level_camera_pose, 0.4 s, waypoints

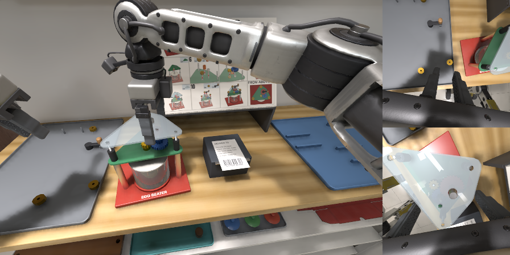R -86 231 319, 0 100 -1, 5 0 100, 106. L -305 192 244, 5 94 34, 99 0 -15, 26. Base. Camera 419, 0 60 80, 100 0 0
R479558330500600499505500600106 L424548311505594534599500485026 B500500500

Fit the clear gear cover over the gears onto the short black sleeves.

R479560330500600500505500600096
